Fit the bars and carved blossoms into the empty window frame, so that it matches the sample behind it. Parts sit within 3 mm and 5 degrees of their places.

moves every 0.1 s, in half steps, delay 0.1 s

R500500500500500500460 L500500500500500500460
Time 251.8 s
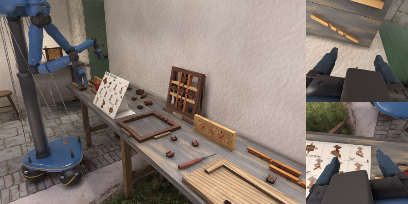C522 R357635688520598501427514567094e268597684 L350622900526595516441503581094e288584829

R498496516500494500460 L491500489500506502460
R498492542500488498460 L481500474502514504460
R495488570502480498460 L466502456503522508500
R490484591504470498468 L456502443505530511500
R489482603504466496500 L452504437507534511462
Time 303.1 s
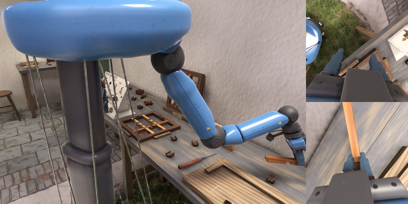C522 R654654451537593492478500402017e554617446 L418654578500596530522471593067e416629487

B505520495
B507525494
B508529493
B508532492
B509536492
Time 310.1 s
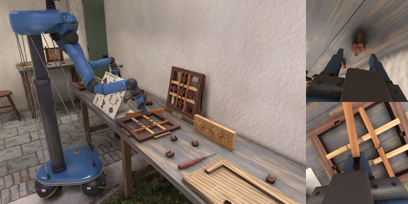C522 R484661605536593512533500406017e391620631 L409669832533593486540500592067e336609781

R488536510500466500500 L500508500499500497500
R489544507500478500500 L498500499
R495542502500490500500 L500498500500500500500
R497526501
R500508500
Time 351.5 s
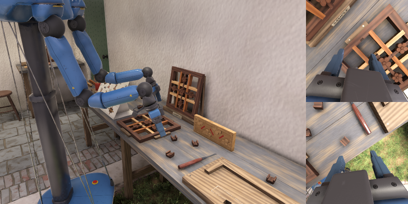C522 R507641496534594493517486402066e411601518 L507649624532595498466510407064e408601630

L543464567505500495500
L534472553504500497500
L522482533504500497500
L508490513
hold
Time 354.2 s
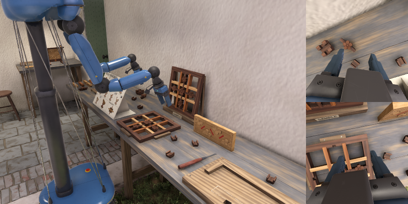C522 R518641600534594508556487418066e421601580 L468641733532593516507515401064e378597688

B495548580
B495548579
B496547578
B496546575
B496543571
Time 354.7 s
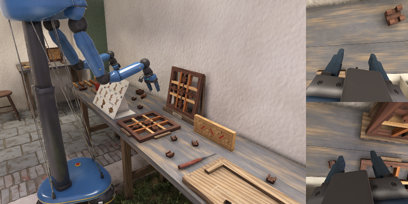C522 R498641673530594517578486439066e411601625 L410641785526593525536515408064e338597715

L499498497 B497540566
B497537561
L501496496500500500500 B498533554
B498528547
L503498497 B499524539
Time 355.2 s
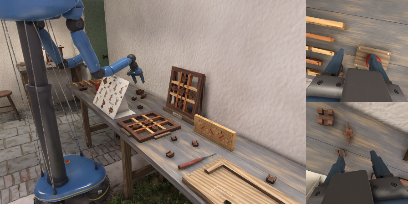C522 R465641726525594524590486460066e394601657 L353641813519593531558514420064e301597727

B499519531
B500513523
B500508514
hold
hold
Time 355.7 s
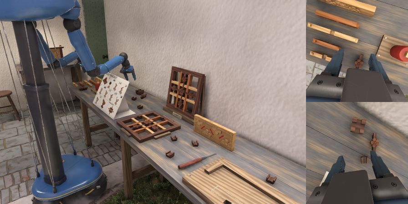C522 R448640746522594527594486470066e384601670 L327641820516593532566514427064e284597729

hold
hold
hold
hold
R517514499501504502500 L486524488500504500500
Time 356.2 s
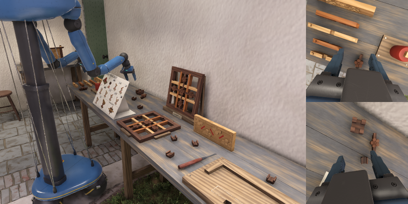C522 R448641745522594527594487470066e384601670 L328641820516593533566515426064e284597729

R540532499504506505500 L473548475500510503500
R562548497506510508500 L464570464494514499500
R573560496509512508500 L461582457492516493500
R574564498509512508500 L465588459489516489500
R567564498508512507500 L471584467486512486500
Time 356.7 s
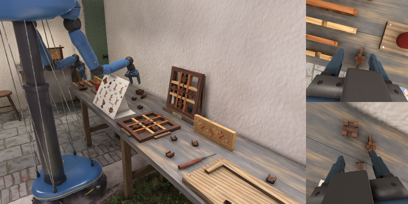C522 R460651745519594529593493463066e391599673 L320656813520594528559511420064e278601722

R558564500507510505500 L482568481489508489500
R547564501505508503500 L491552492
R530556499504506502500 L499526498
R513542497
R505522496 L500498500
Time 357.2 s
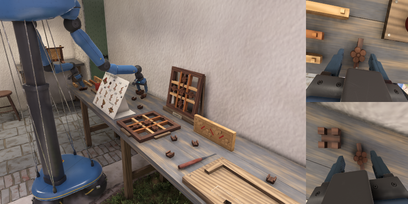C522 R474668745517593533589500455066e404591678 L316672808529594519554500416064e276601722

hold
hold
hold
R496516495 L503514498
R495532491500502500500 L505528496
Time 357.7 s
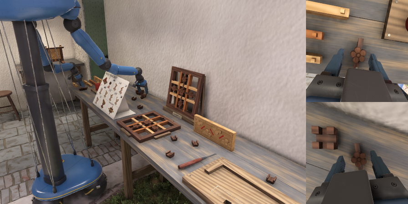C522 R475671745517593533589500455066e405590679 L316672808529594519554501416064e276601722

R497536490 L502532496499500498500
R499528496500502500460 L500526497499500498460
R500518500500500500460 L499518498500500500460
R501510502500500500460 L500510500500500500460
R500504500 L500504500500500500460
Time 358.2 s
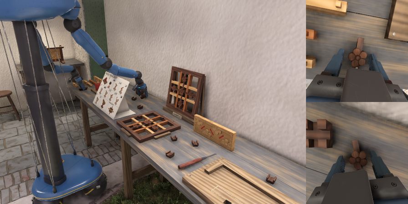C522 R474679743517593533589500454066e407589680 L316679807529594519554500416062e276601723

L500500500500500500460
R499498498500500500460 L499500498500500500490
R499498498500500500490 L499500498500500500490
R500500500500500500490 L499500498500500500490
R500500500500500500490
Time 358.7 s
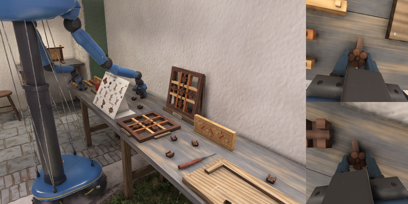C522 R474679743517593533588500453042e408588680 L316680807529594519554500416042e276601724

hold
hold
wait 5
R500472500 L500472500
R497442502500498500500 L502442503500498500500
R488422514497492500500 L510420515501492502500
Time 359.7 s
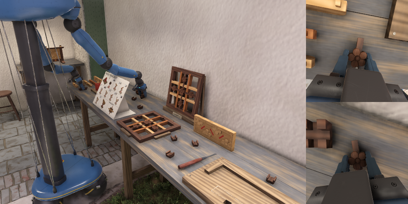C522 R475677743517593533588500453042e406589679 L316678807529594519554500416042e276601723

R479412529494486499500 L519408528503486500500
R471414548490476500500 L530408545504478499500
R461430561487468500500 L540418560504470499500
R455442566486466498500 L546428568504466502500
R451450561488466497500 L546432568504466502500
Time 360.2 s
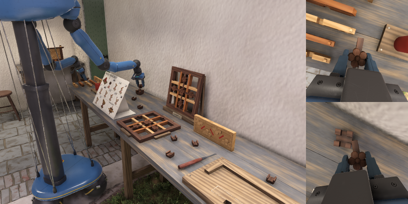C522 R468655753513595529595497470042e402591682 L323654817525593526568502426042e280599727

R446456550491466495500 L537442557506470501500
R440460540491464492500 L528454542504476502500
R431466529493464491500 L514474522503488500500
R425472521496466488500 L504490505
R417480511499466488500 L499500498500500500500
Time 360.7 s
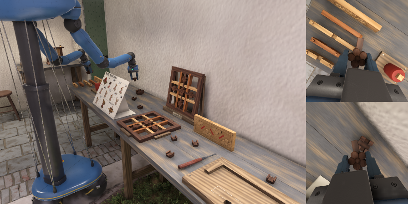C522 R452644766510597523599489503042e397589689 L332641831516593534583506445042e288592738

R413484502500466487500
R408492493503466488500
R409498485504466489500
R420500482505472491500
R438500485504480492500
